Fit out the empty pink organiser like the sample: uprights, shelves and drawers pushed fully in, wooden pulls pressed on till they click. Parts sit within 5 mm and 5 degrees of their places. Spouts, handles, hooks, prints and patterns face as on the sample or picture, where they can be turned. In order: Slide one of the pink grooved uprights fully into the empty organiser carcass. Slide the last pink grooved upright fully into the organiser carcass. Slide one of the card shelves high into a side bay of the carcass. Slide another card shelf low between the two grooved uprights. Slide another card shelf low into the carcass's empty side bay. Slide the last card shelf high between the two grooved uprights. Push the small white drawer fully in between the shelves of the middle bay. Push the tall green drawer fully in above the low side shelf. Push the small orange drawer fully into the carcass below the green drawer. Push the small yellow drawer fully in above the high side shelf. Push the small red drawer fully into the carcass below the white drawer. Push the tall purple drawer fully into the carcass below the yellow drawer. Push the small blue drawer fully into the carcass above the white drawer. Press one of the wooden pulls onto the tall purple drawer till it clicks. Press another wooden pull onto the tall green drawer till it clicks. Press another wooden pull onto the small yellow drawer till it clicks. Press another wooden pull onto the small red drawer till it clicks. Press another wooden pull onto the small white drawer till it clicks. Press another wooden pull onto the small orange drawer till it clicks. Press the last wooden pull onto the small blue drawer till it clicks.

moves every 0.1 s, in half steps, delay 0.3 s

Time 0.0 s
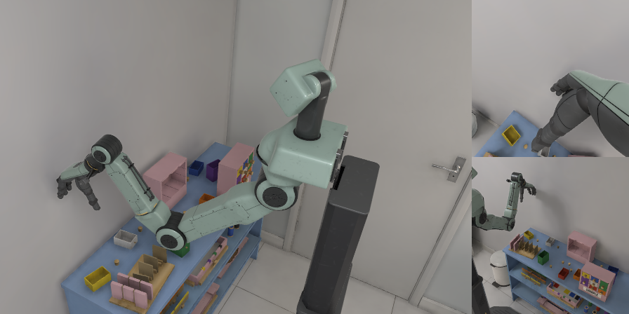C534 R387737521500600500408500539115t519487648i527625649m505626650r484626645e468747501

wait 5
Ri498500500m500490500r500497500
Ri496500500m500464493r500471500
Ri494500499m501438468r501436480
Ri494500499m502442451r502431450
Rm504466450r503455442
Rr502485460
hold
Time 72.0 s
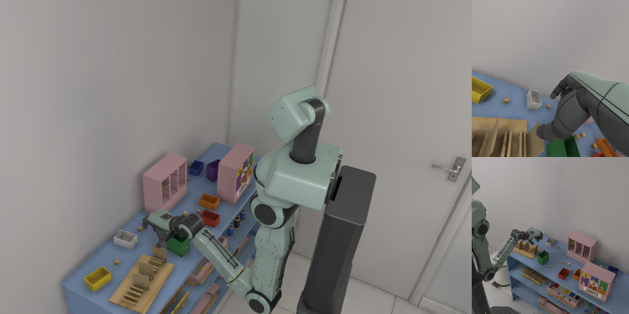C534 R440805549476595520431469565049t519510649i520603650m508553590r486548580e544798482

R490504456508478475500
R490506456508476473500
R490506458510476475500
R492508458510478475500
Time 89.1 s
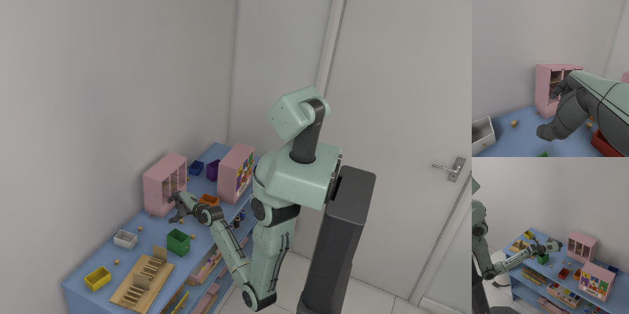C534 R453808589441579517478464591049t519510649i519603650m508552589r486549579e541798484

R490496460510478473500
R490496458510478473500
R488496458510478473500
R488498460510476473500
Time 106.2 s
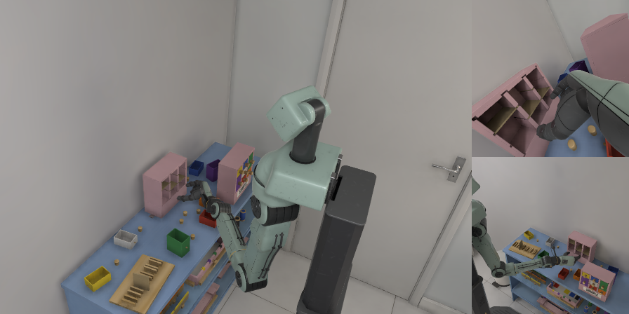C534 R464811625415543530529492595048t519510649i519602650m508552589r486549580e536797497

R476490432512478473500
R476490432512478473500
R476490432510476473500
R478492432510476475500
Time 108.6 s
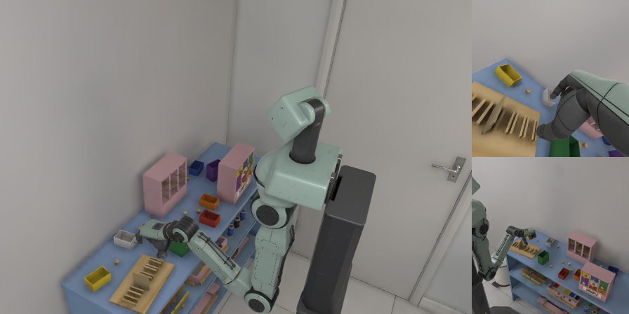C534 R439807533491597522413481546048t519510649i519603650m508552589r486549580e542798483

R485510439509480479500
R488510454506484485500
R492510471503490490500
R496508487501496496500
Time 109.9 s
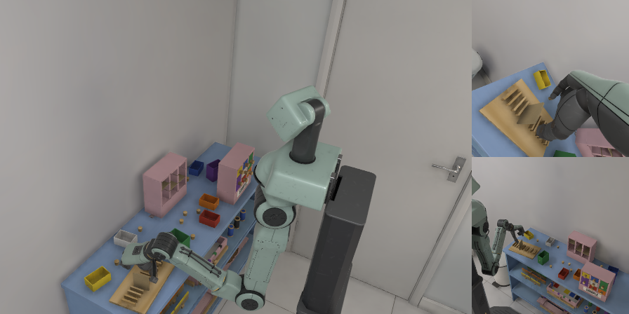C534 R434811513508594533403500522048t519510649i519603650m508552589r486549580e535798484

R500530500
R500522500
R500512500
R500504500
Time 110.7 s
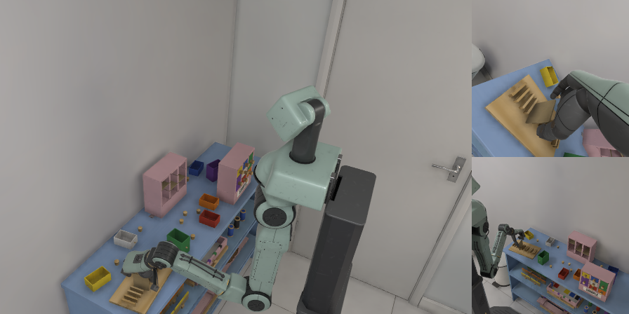C534 R434821513507594533402500522048t519510649i519603650m508552589r486549580e539798484

Rt500510500i500490500
Rt500504500i500490500
Rt500504500i500495500
Rr500500499
Rt501511499i501492499m500500497r500500496
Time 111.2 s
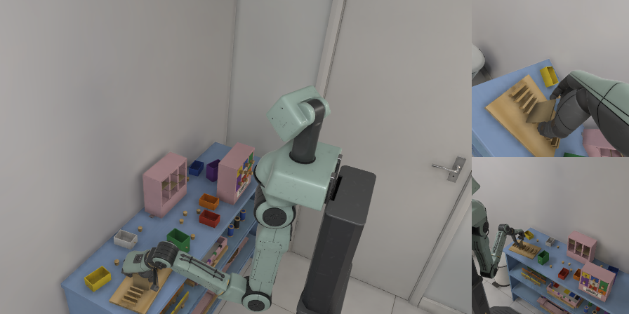C534 R434820513507594533402500522037t519517649i519595650m508552589r486549580e539798484

Rt502516498i502487498m500500496
Rt501515498r500500496
Rt501516498i502484498m500500496r500500497
Rm500500496r500500497
Rm500500496r500501497
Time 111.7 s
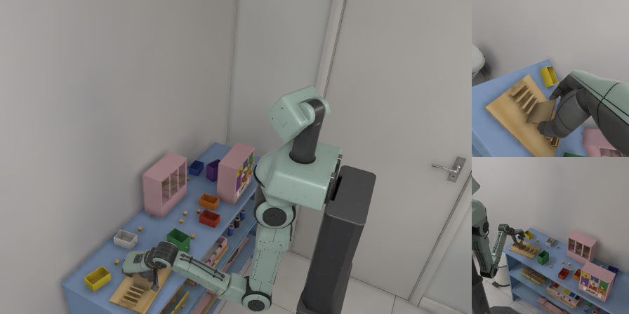C534 R434820513507594533402500522036t520518649i520594650m508552586r486549576e539798484

Rm500500496r500501497
R500496500
R500490500m500500496r500501497
R500478500
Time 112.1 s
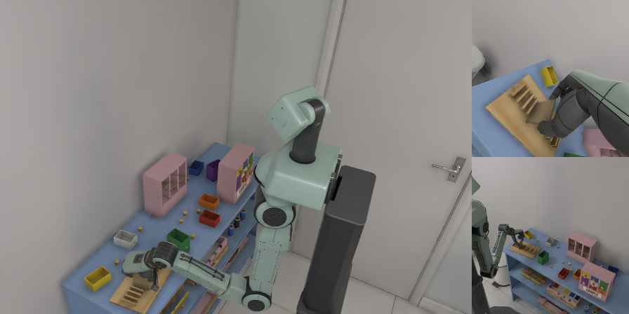C534 R434820513507594533402500522036t519518649i520594650m508552581r486549572e539798484

R500464500
R505458511497504504500m500502498r500501498
R509460534494512511500
R515468553491520519500
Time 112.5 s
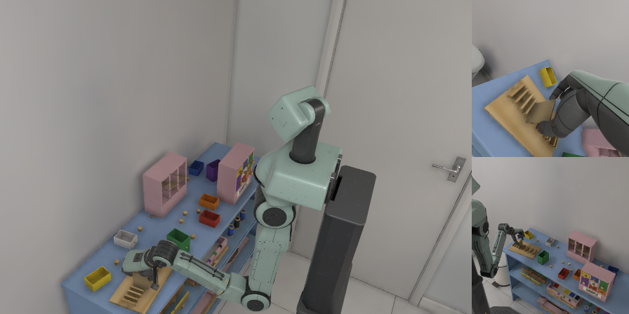C534 R434817513507594533402500522036t519518649i520594650m508552577r486550569e537798484

R519478563489522523500
R519484567489524523500
R519488567490526525500
R519490565490524525500
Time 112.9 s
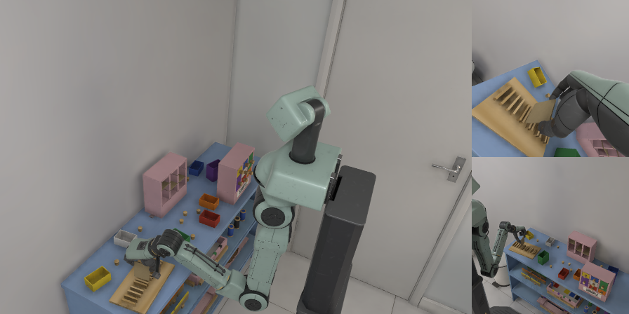C534 R437809521500596528406491532037t519518649i520594650m508554575r486551567e540798484

R519492565490524525500
R519492565490526525500
R521494564491524523500
R521494566491524523500
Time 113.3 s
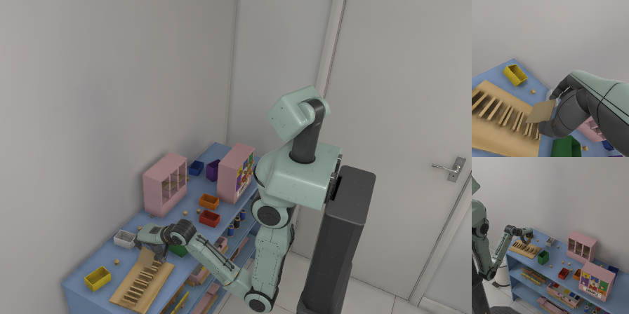C534 R440806536487597520416478550037t519518649i520594650m508554575r486551567e545798482

R521496564490526525500
R521496564490526525500
R521494562490524525500
R523496562490524525500
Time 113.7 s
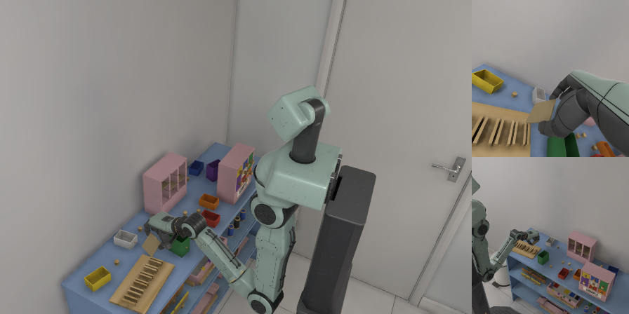C534 R444805550472595516432469567037t519518649i520594650m508554575r486551567e547798479

R523498562490524525500
R523496562490524525500
R526496560490524525500
R526498560490524525500
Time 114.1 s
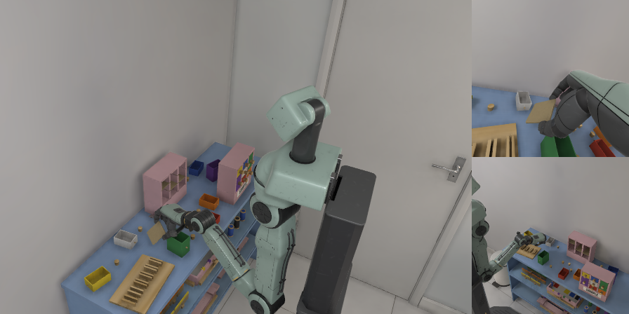C534 R448804564457589514453464580037t519518649i520594650m508554575r486551567e547798478

R526498560490524525500
R528498559492524527500
R528500559492524527500
R528500559490524525500
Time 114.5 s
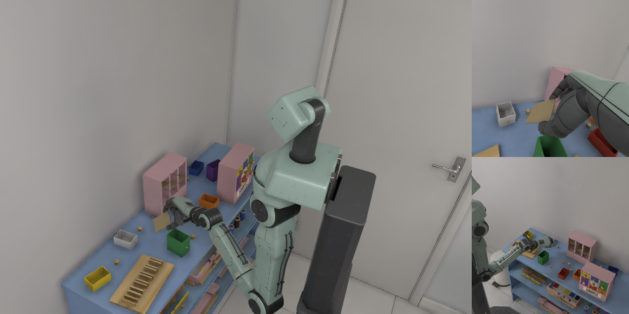C534 R453803577443580516475464590037t519518649i520594650m508554575r486551567e546798478

R528498561490524525500
R528500561490524527500
R528500561490522527500
R527500563490522527500
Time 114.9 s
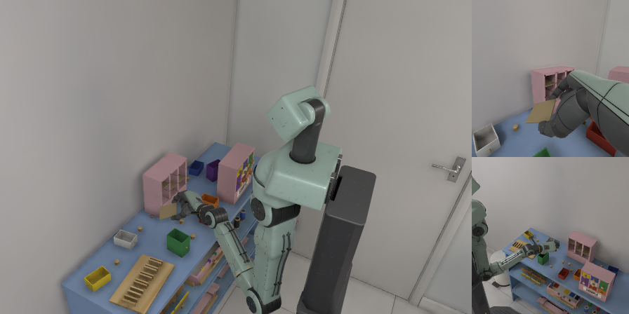C534 R459802591431569522499469595037t519518649i520594650m508554575r486551567e544798480

R527500563490524527500
R527500563490522527500
R525500562490522527500
R521500564490522525500
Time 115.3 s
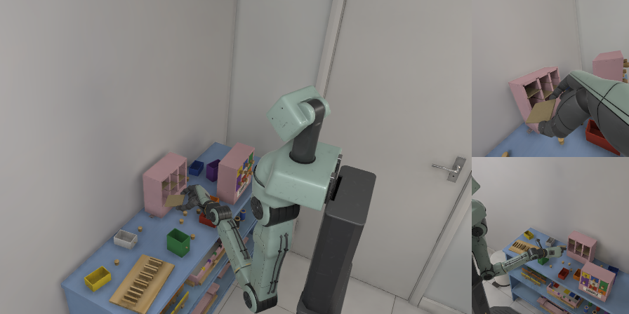C534 R465801605422555529521479595037t519518649i520594650m508554575r486551567e541798484

R519502563490520525500
R510502554493518521500
R500500538494512513500
R495500521497506508500
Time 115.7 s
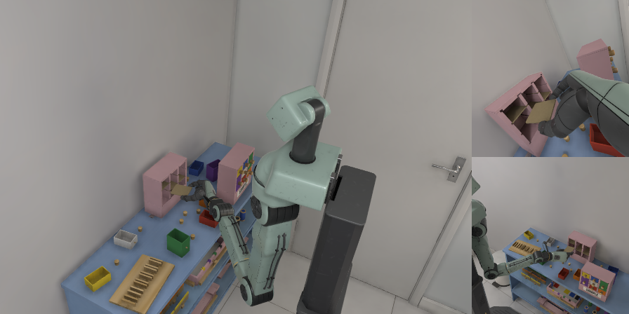C534 R470801620417541538539492592037t519518649i520594650m508554575r486551567e538798492

R497500508500504502500
R500500500
hold
hold
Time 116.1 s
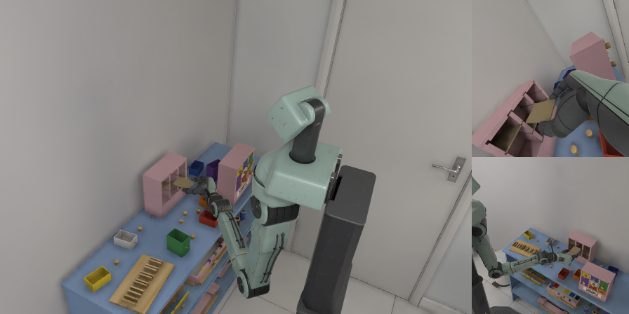C534 R470801627417534543546500589037t519518649i520594650m508554575r486551567e537798496

hold
R498500502
R493500503
R490500503
R489500505500500502500
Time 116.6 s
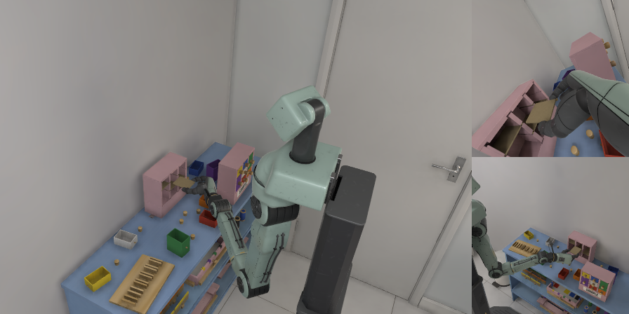C534 R471801627417534544546499589037t519518649i520594650m508554575r486551567e537798496

R489500505
R491500505
R491500505
R491500505
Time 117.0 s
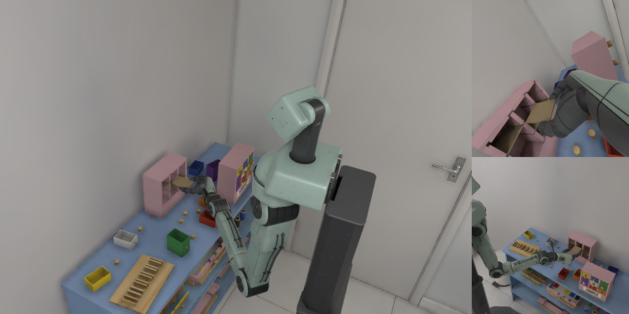C534 R468801628417534544546500589037t519518649i520594650m508554575r486551567e536797497

R491500505
R491500505
R493500503
hold
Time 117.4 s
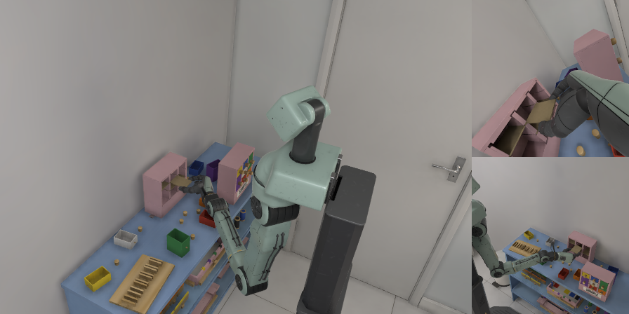C534 R467801629417534544546500589037t519518649i520594650m508554575r486551567e535797499

Rt502516498i501485498
hold
Rt503517498i502484498
R496500501t503522497i503479497
R491500505t503522496
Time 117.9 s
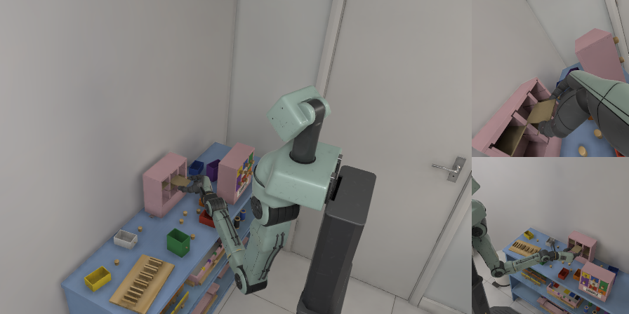C534 R466801630417534544546500589037t519518649i519594650m508554575r486551567e535797499

R483500508
R476500511t502522496i502478496
R474500514
R474500514
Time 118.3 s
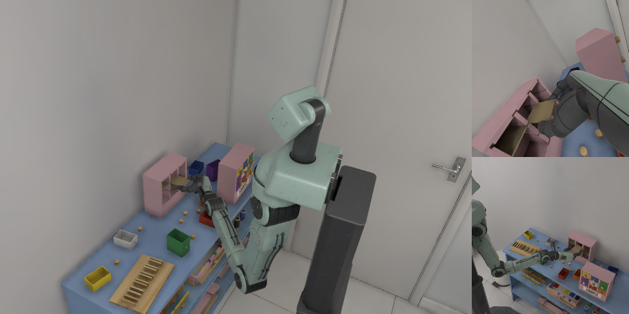C534 R464801631417534544546500589036t520519649i520594650m508554575r486551567e534797500

R478498511
R485500508
R489500505
hold
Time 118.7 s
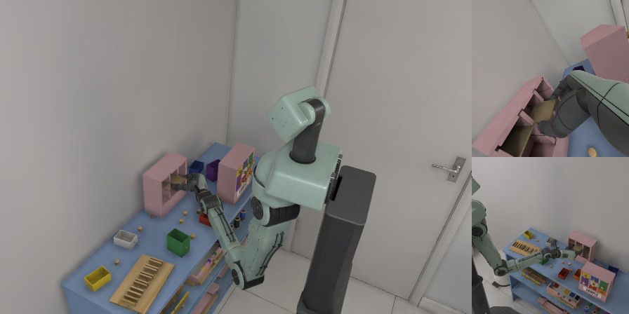C534 R459801633417534544546500589036t520519649i519594650m508554575r486551567e531796504

R498500502
hold
Rt501520497i503480497
Rt500509499i501491499
Rt500499500i500501500
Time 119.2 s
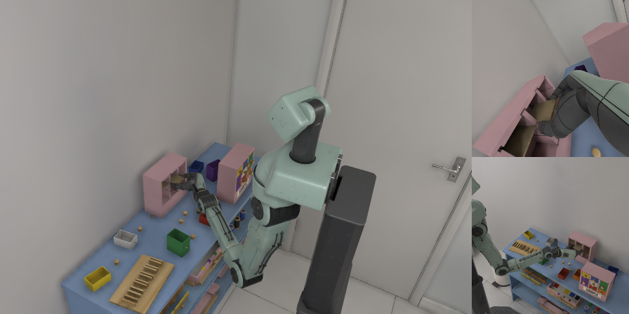C534 R458801634417534544546500589038t519517649i518595650m508554575r486551567e531796505

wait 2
Rt501500500i500501500
Rt500498500i500501500
Rt500494500i500505500m500499502r500499502
Rt500493500i501506500m500499507r500498506
Rt500496500i501504500r500499506
Rm500500507r500499507
Rm500500507r500499506
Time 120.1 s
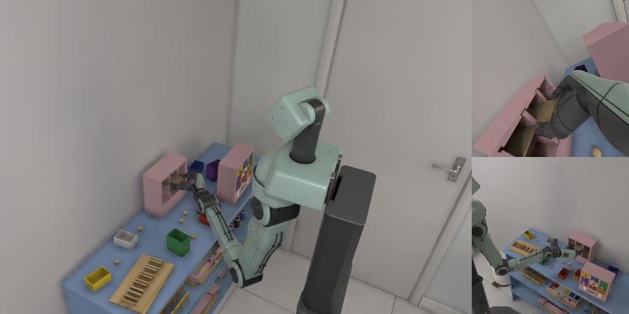C534 R458801634417534544546500589045t519512649i519600650m508553578r486550570e531796505

Rm500499506r500499505
Rm500499504r500499503
Rm500500502r500500502
hold
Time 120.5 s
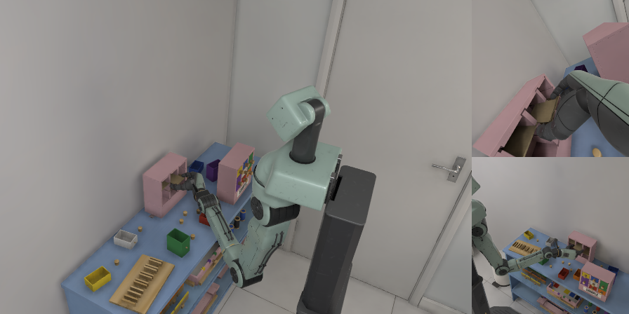C534 R458801634417534544546500589047t519511649i519601650m508553587r487549578e531796505

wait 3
R504500499
R511500495
R520500489
R529500482
R526500471500498500500
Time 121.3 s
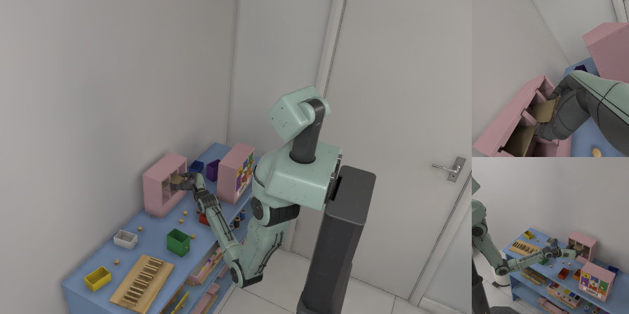C534 R458801634417534544546500589047t519511649i519601650m508553589r486549580e531796504

R515498464502494500500
R502500460500490500500
R490502458500490500500
R480502471500492500500
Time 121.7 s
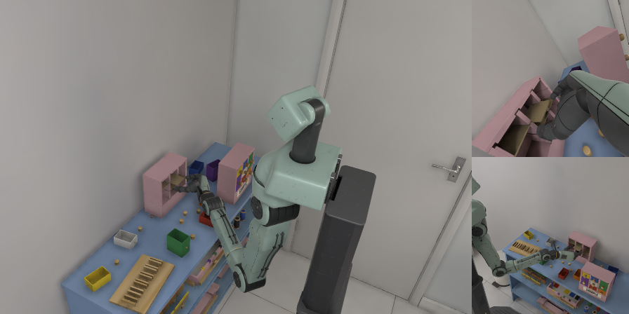C534 R464801629416534543545500589047t519511649i519601650m508553589r486549580e535797498

R471502488500494500500
R469500502
R470500510500498500500
R472500514
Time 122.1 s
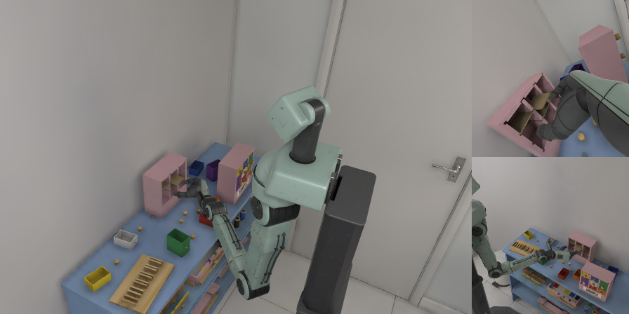C534 R460801621414534537539499592047t519511649i519601650m508553589r486549580e536798495

R472498514
R472500512
R476500513i501499500
R482500510i501499501
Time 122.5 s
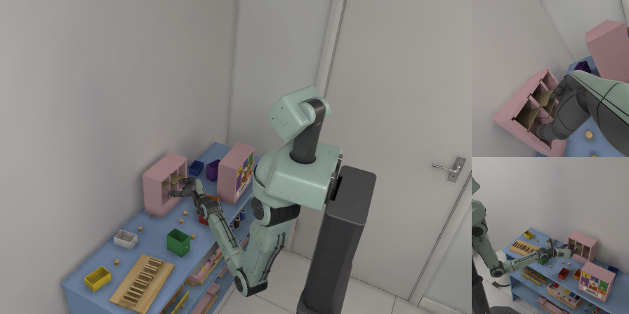C534 R455801623413534537539499592047t519511649i519602650m508553589r486549580e533797499

R487500506
hold
hold
hold
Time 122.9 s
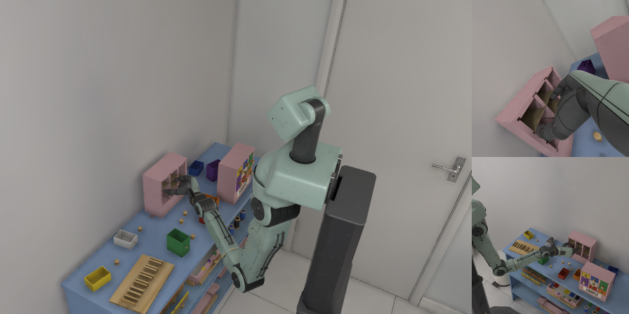C534 R451801625414534537539499592047t519511649i519601650m508553589r486549580e532796501

R498500500t500501500i501499500
R505500495t500505500i501498500r500500499
R522500487t500509500i501493500m500500497r500500497
R534502477t500501500i500500499m500500501r500499500
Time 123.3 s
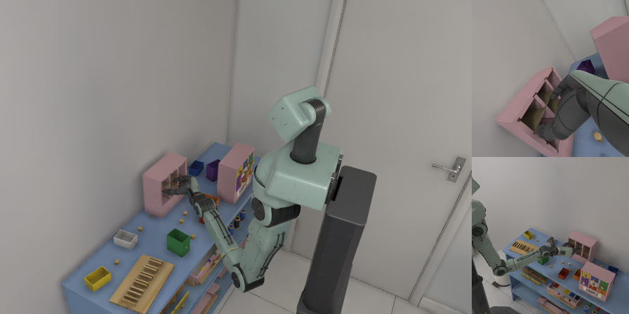C534 R451801625414534538540499592047t519511649i519600650m508553589r486549580e532796501

R518508458499498496500t500497500i500502500m500500501r500500501
R492516440495496489500r500500502
R468524425494494483500
R454528416495494481500
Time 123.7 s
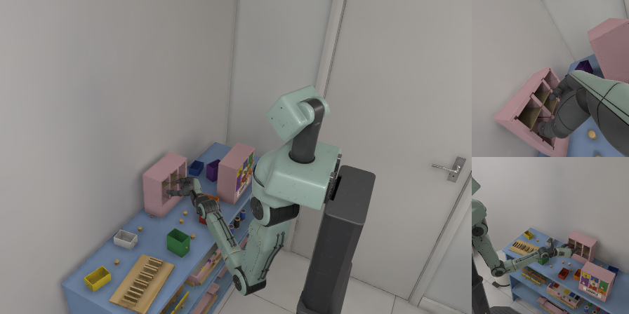C534 R456801621413534537539499592040t519516649i520597650m508553589r487548579e535798495

R446530415493494481500
R439528418493494481500
R432528423491496478500
R425526429489496476500
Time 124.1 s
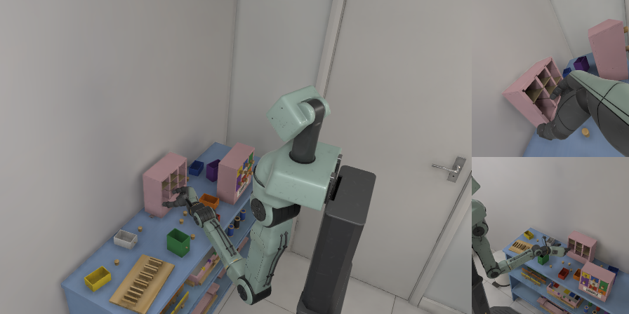C534 R447808602418548531535499594045t519512649i520600650m508553590r486548580e538798488

R421524432489498476500
R419522434491498477500
R422522436491500477500
R430522441491500478500
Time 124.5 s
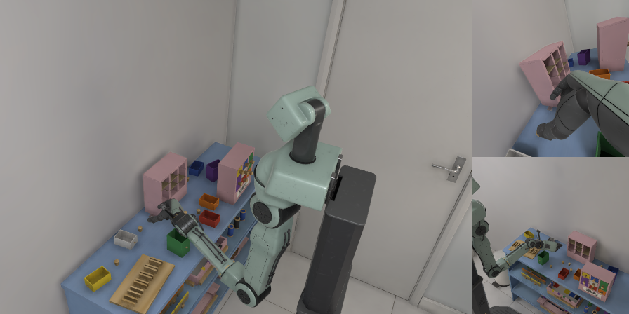C534 R433814587426562527533499594045t519512649i520600650m508553590r486548580e533798490

R448520456492500485500
R470516473495500491500
R488508488497498495500
hold
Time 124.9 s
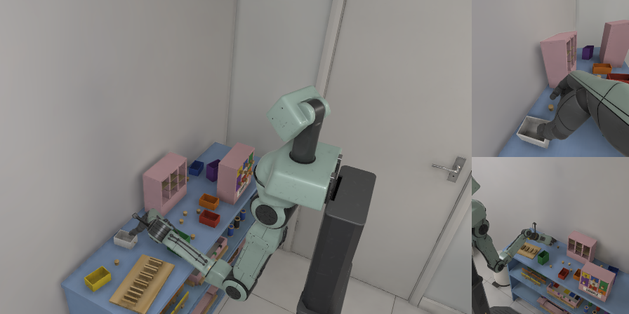C534 R418819574437574523534499594045t519512649i520600650m508553590r486548580e521796493

hold
R500500500500500500500
hold
hold
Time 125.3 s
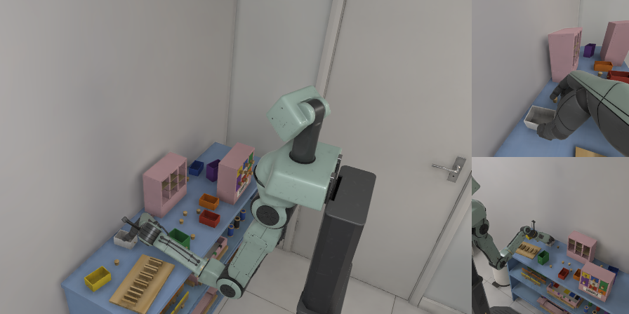C534 R415821571440577522534500594045t519512649i520600650m508553590r486548580e519795494

hold
R500510500
R500524500
R500536500
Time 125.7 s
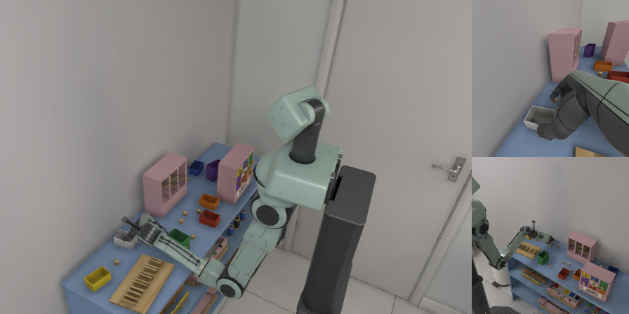C534 R415821571440577522534500594045t519512649i520600650m508553590r486548580e519795494

R500542500
R500542500
R500538500
R500526500
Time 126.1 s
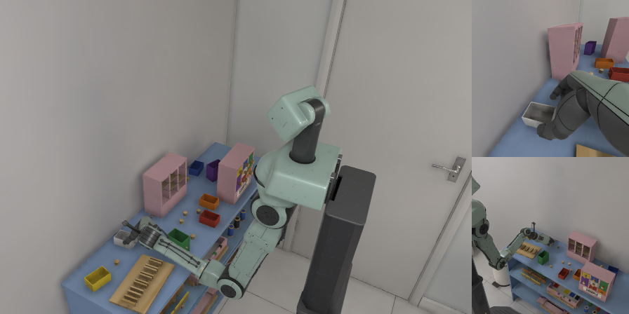C534 R415828571440577522534500594045t519512649i520600650m508553590r486548580e520796493

R500516500
hold
hold
hold
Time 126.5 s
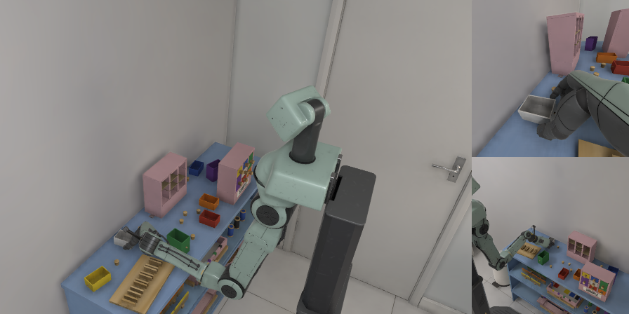C534 R415834572440577522534500594045t519512649i520600650m508553590r486548580e520796493

Rt500505500i500497500
Rt500508500i500494500
Rt500511500i500491500
Rt500510500i500490500
Rt500503500i500496500
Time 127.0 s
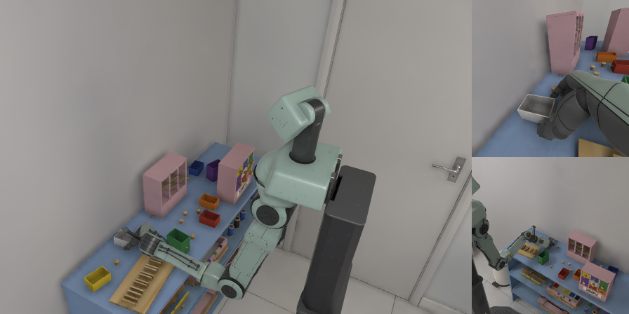C534 R415835571440577522534500594042t519514649i520598650m508553590r486548580e520796493

Rt501509498i501490498m500500497r500500497
Rt501518496i502482496m500499496r500500496
Rt502522495i503478495
Rm500500496r500500497
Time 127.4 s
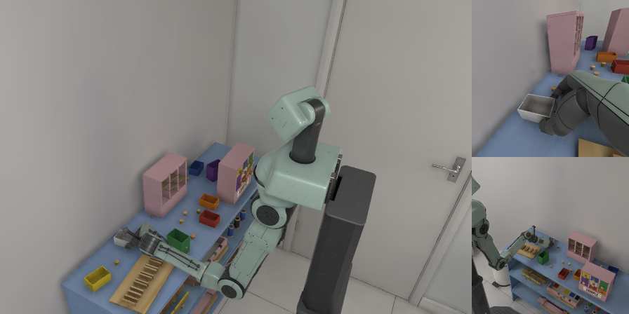C534 R415834571440577522534500594031t519522649i520591650m508553590r486548580e520796493

Rt502523495i503478495m500500496r500500497
Rm500500496r500500497
Rm500500496r500501497
Rm500500496r500501497
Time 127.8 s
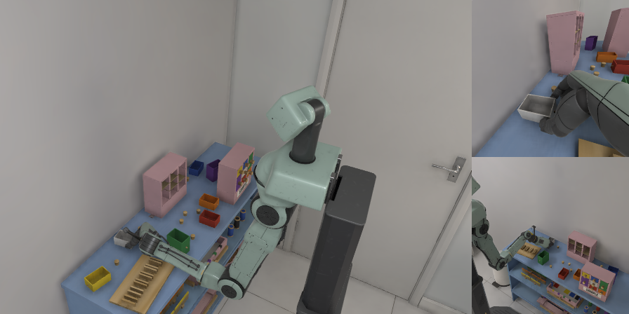C534 R415834571440577522534500594027t520524648i520589650m508552584r486549575e520796493

R500496500
R500490500m500501497r500501497
R506480503
R517466509
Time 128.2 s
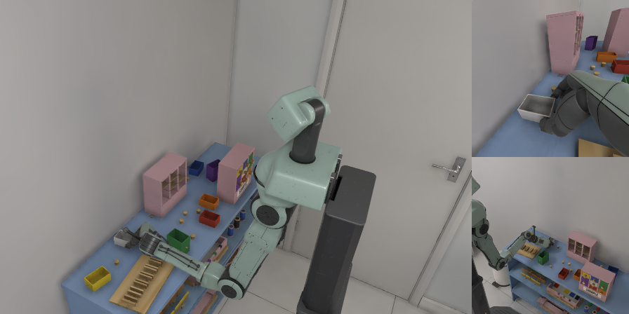C534 R415834571440577522534500594027t520524648i520589650m508552579r486549571e520796493

R536460517498502500500m500501498r500501498
R556458530496504497500
R573460539496506497500
R583462544496506497500
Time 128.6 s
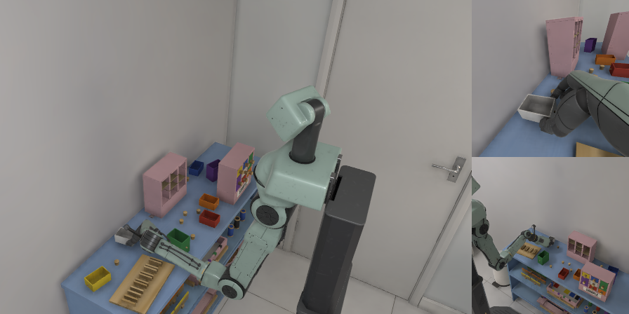C534 R417829573440577522534500594028t520524648i520589650m508553577r486550569e523796493

R588466547496506497500
R588466549498506498500
R588468551499506496500
R583466554499506496500
